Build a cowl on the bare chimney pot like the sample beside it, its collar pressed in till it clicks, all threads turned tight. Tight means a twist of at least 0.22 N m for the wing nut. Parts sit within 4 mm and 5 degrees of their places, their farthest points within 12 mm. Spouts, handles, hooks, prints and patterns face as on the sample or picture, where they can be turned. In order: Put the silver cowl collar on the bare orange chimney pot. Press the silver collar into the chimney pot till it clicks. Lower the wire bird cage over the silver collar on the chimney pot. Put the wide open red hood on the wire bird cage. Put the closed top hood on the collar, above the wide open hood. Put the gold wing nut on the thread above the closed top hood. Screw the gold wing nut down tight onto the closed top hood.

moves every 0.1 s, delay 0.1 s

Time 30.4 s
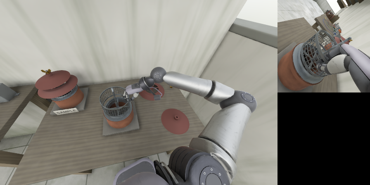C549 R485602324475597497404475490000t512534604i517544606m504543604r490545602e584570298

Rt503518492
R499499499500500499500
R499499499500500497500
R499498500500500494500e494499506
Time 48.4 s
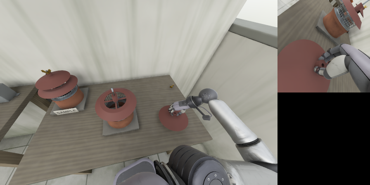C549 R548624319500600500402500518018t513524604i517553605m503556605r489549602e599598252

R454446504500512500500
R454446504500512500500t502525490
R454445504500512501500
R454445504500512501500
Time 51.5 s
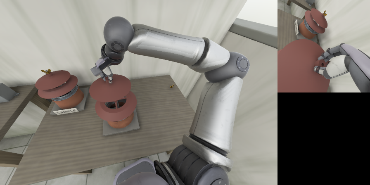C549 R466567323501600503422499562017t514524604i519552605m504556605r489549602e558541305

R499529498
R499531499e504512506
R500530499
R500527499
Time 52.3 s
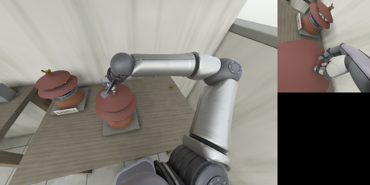C549 R466584323501600506422497562017t514525604i519552605m504556605r489549602e560546307

hold
hold
Rt502519494i498488496m500491497
R499497499t501507498i499496499m500497499
R499489499t500499500i500501500m500501500r500501500
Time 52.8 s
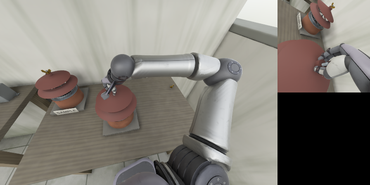C549 R466584323501600506422497562018t514524604i518553605m504556606r489549602e560546307

R499480499t500498500i501502500m500502500r500503500
R499470498t500497500i501503500m500503500r500504500
R500468498t500496500i500504500m500504500r500505500
R500476499t500489500i500512500m500511500r500514500
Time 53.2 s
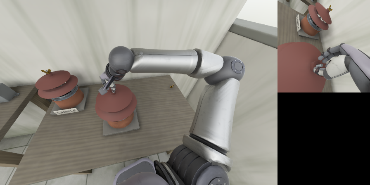C549 R466576323501600506422497562025t514521604i519556605m504560606r489553602e559543306

Rt499487500i499514500m500511499r500513501
Rr500513500
Ri499506500r500509500
hold
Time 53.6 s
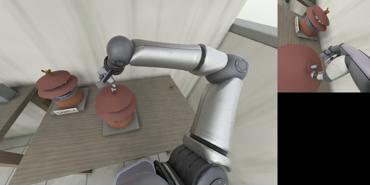C549 R466573323501600506422497562049t513509604i518570605m504570605r489568602e559542305

hold
Ri499501500
Rt500495501i498506501m500491498r500495499
Rt500489501i497512500m500473483r501477490
Rt500485499i496515498m501468467r502467474
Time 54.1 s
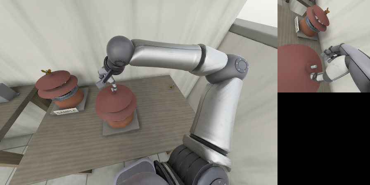C549 R466573323501600506422497562052t512503605i516577606m503559601r490563600e559542305

Rt500486498i496512497m502478463r502470462
Ri498507498m501491475r502485464
Rm500499490r501496479
Rm500500496
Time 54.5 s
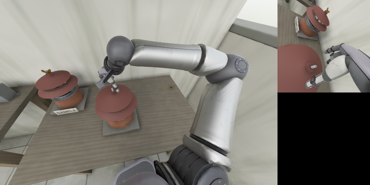C549 R466573323501600506422497562061t512489603i513589604m505537564r492534558e559542305

Rr500500497
hold
hold
R506501507t500508502i499486502
R513503515t500512502i499482502e511511501
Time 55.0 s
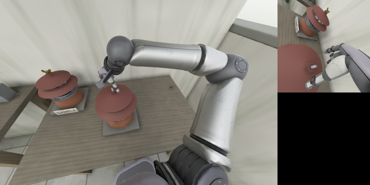C549 R467573324501600506422497562059t512490603i513586604m505537563r492534555e559542306

R525508526t500512501i500484501e521519500
R534514531t500511500i500489500e527525498
R542520534t500509500
R547524534t500510500i500495500
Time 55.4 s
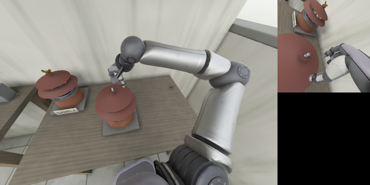C549 R477577333501600506422497562035t513505605i512568605m505537563r492534555e568550305

R549526534500501499500t500506500i500499500
R549526534500503499500t500505499i501492499m500500499r500500499
R549527533499504500500t500499500i500497500m500499500r500500501
R549528533499505500500t500503500r500500501
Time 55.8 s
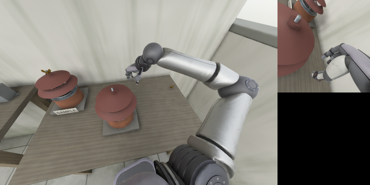C549 R494586346501600505423498564025t513512604i513562605m505537562r492534555e579559300

R549528532499505500500t500508499i500493499m501500500r500500499
R549528532499506500500t501520497i502482496m500500498r500500497
R549528532500506500500t500503500i500499500m500501500r500500499
R549529532500506500500t500496501i499508501m500500501r500500501
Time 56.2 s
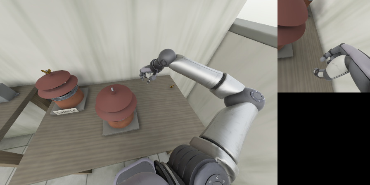C549 R511596357501600504428498569008t513524603i514551603m505536561r492534554e586567295

R550529532500505500500i499512502
R550529532499505500500
R549529532499506500500t500498500
R549529532499506500500
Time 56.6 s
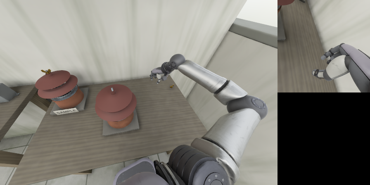C549 R528606368501600502432499573022t513516605i513563605m506536563r492534555e589571292

R549529532499506500500
R549529532500505500500
R549529531500505500500
R549530531500505500500
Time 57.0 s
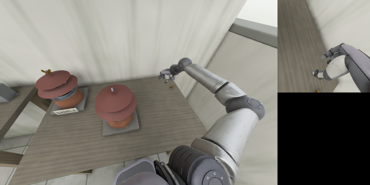C549 R545617380500600501437499577022t513515605i513563605m506536563r492534555e588573293

R549531531499506500500e488505516
R547532531499506500500
R544532529500506500500
R539532526500505500500
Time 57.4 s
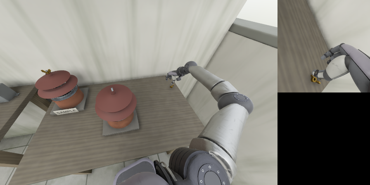C549 R562628390500600500442500581022t513515605i513563605m506536563r492534555e582574300

R528531517
R516528509501502499500
R506519503
R502509500
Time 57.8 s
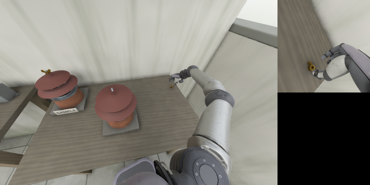C549 R569638395500600500444500583022t513515605i513563605m506536563r492534555e577578305

hold
hold
hold
R500507499t500506500i500495500
R500515499
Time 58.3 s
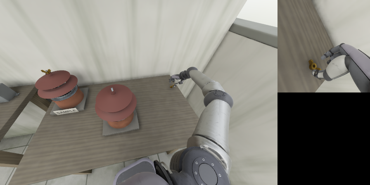C549 R569639395500600500445500583021t513516605i513562605m506536563r492534555e577579305

R500519499t500506500i500495500
R500517499t500505500i500495500
R500511499t500505500i500495500
Rt500504500i500495500
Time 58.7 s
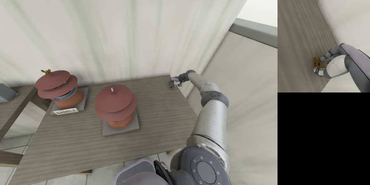C549 R570645395500600500445500583010t513523605i513556605m506536563r492534555e575581306

Rt500504500i500495500
Rt500505500i500495500
Rt500502499i500498499
Rt500507498i501493498m500500499r500500499
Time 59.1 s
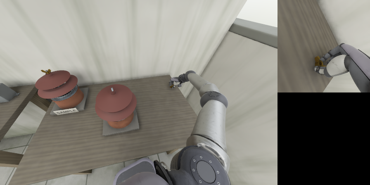C549 R570646395500600500445500583007t513526605i513553606m506536563r492534555e575582306

Rt501512496i502488496m500500497r500500497
Rt501514495i502485495
R498495498t501509497i502490497m500500497
R497486497499499500500t500505498i501494498m500500497r500500498
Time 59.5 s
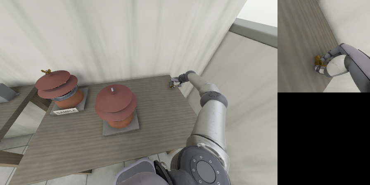C549 R569646395500600500445500583005t513527604i513552605m506537560r492534553e575581306

R489477493500495500500t500505499r500500498
R479470486500489500500m500500497r500500498
R467467478500484500500r500501498
R458463472500480500500
